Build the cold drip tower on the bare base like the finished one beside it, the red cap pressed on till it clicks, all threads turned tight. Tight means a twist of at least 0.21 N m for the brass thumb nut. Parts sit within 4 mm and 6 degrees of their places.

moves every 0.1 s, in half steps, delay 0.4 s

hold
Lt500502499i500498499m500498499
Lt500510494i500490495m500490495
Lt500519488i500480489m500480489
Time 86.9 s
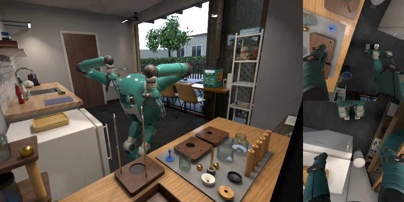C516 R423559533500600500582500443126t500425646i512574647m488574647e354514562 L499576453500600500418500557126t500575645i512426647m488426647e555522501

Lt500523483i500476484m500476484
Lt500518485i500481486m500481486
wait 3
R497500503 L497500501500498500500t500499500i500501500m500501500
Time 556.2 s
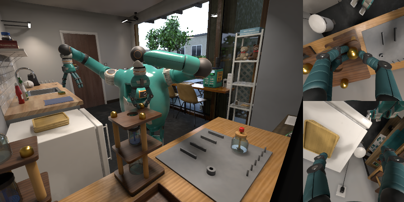C516 R361539502500600499595500469126t500425646i512574647m488574647e358496576 L486554422500600500596500527022t500521645i512480647m488482647e558514428

hold
L500500500500476500500
L500500500500432500500i500501500
L500500500500402500500
L500500500500392500500e504482506
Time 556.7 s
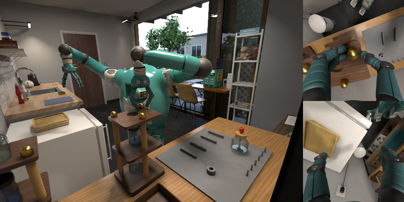C516 R361539502500600499595500469126t500425646i512574647m488574647e358496576 L486554422500600500596500527033t500525645i512475646m488476646e558514428

L500500500500390500500
L500498500500392500500
L500502500500390500500
L500500500499392502500e504482506
L500500500499392502500
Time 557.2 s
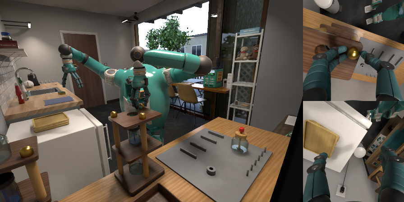C516 R361539502500600499595500469126t500425646i512574647m488574647e358496576 L486554422501600500551500586032t500526645i512476646m488476646e559512429

L500500500500392500500
L500500500500392500500
L500500500500390500500e501480507
L500498500500390500500
L500498500500390500500
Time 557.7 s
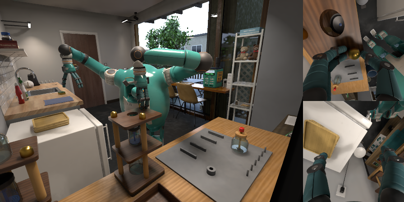C516 R361539502500600499595500469126t500425646i512574647m488574647e358496576 L486555422500600500452500588032t500526645i512476646m488476646e560507430

L500500500500390500500
L500500500500392500500
L500500500499392502500e501480507
L500500500500392500500
L500500500500390500500
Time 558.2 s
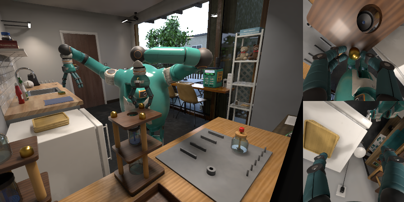C516 R361539502500600499595500469126t500425646i512574647m488574647e358496576 L486554422501600500400501503032t500526645i512476646m488476646e560503431

L500498500500390500500
L500500500500392500500e500480509
L500500500500390500500
L499500502500390500500
L500502500500392500500
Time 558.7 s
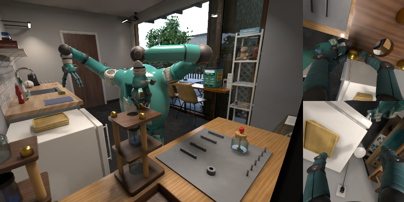C516 R361539502500600499595500469126t500425646i512574647m488574647e358496576 L486554422501600500447500415032t500526645i512476646m488476646e560499433

L500500500500392500500
L500500500500392500500e498480510
L500500500500392500500
L500498500500392500500
L500502500500416500500
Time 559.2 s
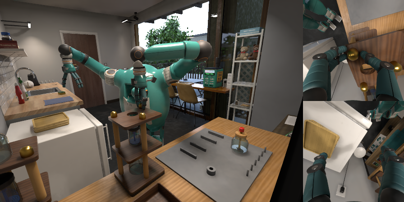C516 R361539502500600499595500469126t500425646i512574647m488574647e358496576 L486555422501600500546500411032t500526645i512476646m488476646e560495435

L498500499500458500500
L500500500500490500500
hold
hold
hold
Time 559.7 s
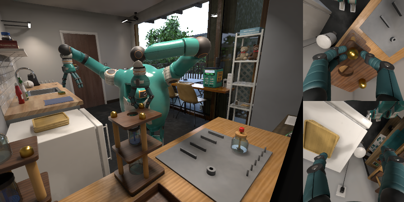C516 R361539502500600499595500469126t500425646i512574647m488574647e358496576 L486555422501600500598499480032t500526645i512476646m488476646e559490437

Lt500496500i500504500m500504500
Lt500490500i500510500m500505500
Lt500493500i500506500
Lt500495500i500505500m500505500
Lt500501500i500499500m500505500
Lt500498500i500501500m500501500
Lt500494498i500504499m500502499
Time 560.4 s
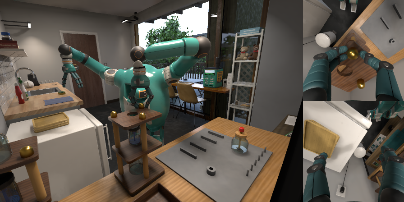C516 R361539502500600499595500469126t500425646i512574647m488574647e358496576 L486554422501600500598499481026t500522645i512479646m488479647e559490437

Lt500491497i500506498m500504498
L500500500500508500500
L500500500500546500500i500506498m500506498
L500500500500586500500e502508496
L500500500500604500500t500492497
L500500500500610500500
L500500500500610500500
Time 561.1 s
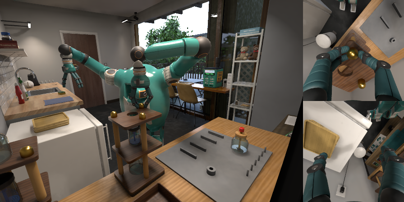C516 R361539502500600499595500469126t500425646i512574647m488574647e358496576 L486554422501600500597499474019t500518645i512482646m488481646e559490437

L501500503500608500500t500491497i500507498m500507498
L501500503500610500500t500490497e501514494
L501500503500610500500
L502500501499610497500t500489496
L504500502499610497500
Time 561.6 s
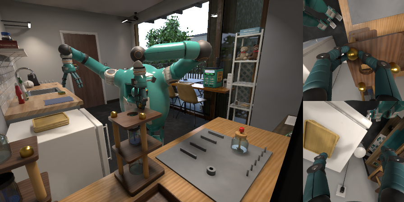C516 R361539502500600499595500469126t500425646i512574647m488574647e358496576 L486555422500600500531500405019t500518645i512483646m488481646e560495435

L504500502500608500500e502512496
L504500502500608500500
L504500500500610500500
L504500500501610498500
L504500500501610498500e500512496
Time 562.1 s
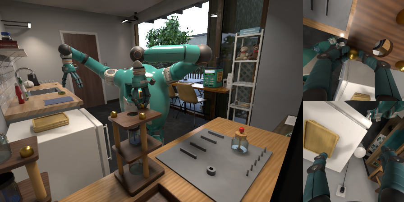C516 R361539502500600499595500469126t500425646i512574647m488574647e358496576 L486555422501600500434500425018t500519646i512484646m488482646e560499433

L504500500500608500500
L504500500498608499500
L505500498498610499500
L505500498501610498500e500512496
L505500498501610498500
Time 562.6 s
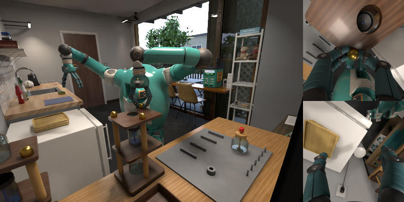C516 R361539502500600499595500469126t500425646i512574647m488574647e358496576 L486555423500600500402500519018t500519646i512484646m488482646e559503431

L505500498498608499500
L503500497498608499500
L503500497500608500500e500512496
L504500495500608500500
L503500497500608500500
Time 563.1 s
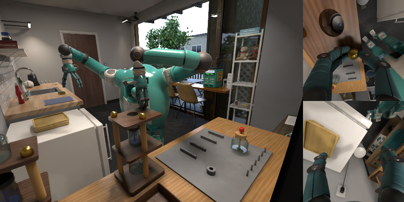C516 R361539502500600499595500469126t500425646i512574647m488574647e358496576 L486555423500600500468500595018t500519646i512484646m488483646e559508430

L502500496498610499500
L502500496498610499500e497510497
L502500496500602500500
L502500496500562500500
hold
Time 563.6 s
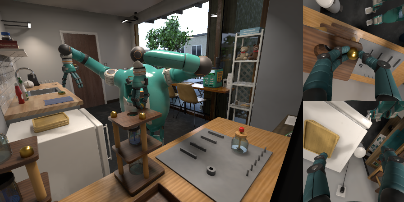C516 R361539502500600499595500469126t500425646i512574647m488574647e358496576 L486555423500600500564500576018t500518646i512483646m488482646e559512428

L501500498498504499500
hold
hold
L499500497500498500500t500492497i500505498m500505498
Lt500497499i500502499m500502499
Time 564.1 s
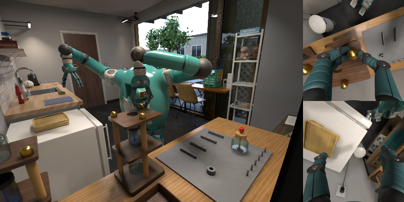C516 R361539502500600499595500469126t500425646i512574647m488574647e358496576 L486555423500600500596500527018t500518645i512483646m488482646e558515428

Lt500501500i500499500m500499500
Lt500502500i500498500m500498500
L501500498t500503500i500497500m500497500
Lt500504500i500496500m500495500
Lt500506500i500494500
Lt500504500i500496500
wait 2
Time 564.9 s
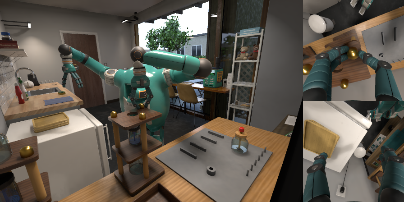C516 R361539502500600499595500469126t500425646i512574647m488574647e358496576 L486555422501600500596500527024t500521646i512480646m488479646e558514428

L500500500500492500500
L500500500500454500500
L500500500500414500500
L500500500500394500500e504482506
L500500500500392500500
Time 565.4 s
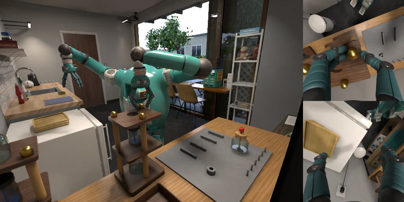C516 R361539502500600499595500469126t500425646i512574647m488574647e358496576 L486555422500600500596500528032t500525646i512476647m488476647e558514428

L500500500500392500500
L500502500500392500500
L498500499499390502500e504482506
L498500499499390502500
L500500500500390500500
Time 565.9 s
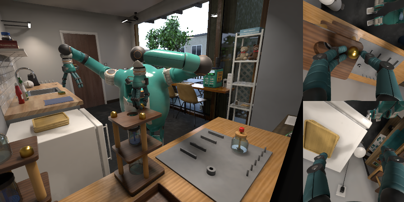C516 R361539502500600499595500469126t500425646i512574647m488574647e358496576 L486555423501600500543500590032t500525646i512476646m488476647e559511429

L500500500500390500500
L500500500500390500500e503480508
L500500500500392500500
L500500500500392500500
L500502500500390500500
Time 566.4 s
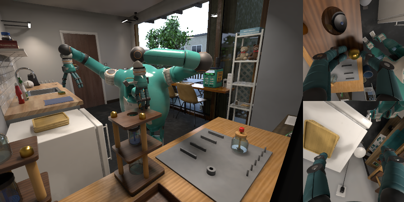C516 R361539502500600499595500469126t500425646i512574647m488574647e358496576 L486555422501600500443500582032t500526646i512476646m488476646e559507430

L500500500499390502500
L500500500500392500500e503480508
L500500500500390500500
L500500500500390500500
L500500500500390500500
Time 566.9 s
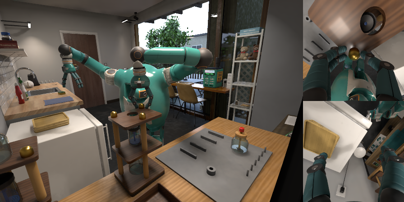C516 R361539502500600499595500469126t500425646i512574647m488574647e358496576 L486555422501600500400501493032t500525646i512476646m488476646e560503431

L500500500500390500500
L500500500500392500500e498480508
L500500500500392500500
L500500500500392500500
L500500500500390500500
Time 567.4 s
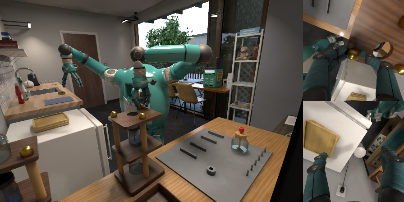C516 R361539502500600499595500469126t500425646i512574647m488574647e358496576 L486555422500600500456500410032t500526646i512476646m488476646e560499433

L500500500500390500500e498478510
L500500500500390500500
L500500500500390500500
L500500500500398500500
L500500500500438500500
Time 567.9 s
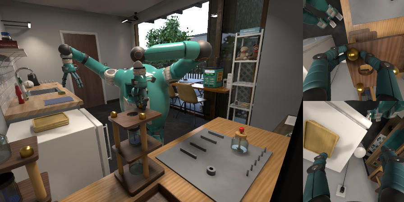C516 R361539502500600499595500469126t500425646i512574647m488574647e358496576 L486555422500600500555500416032t500526646i512476646m488476646e560495435

L500500500500478500500
hold
hold
hold
hold
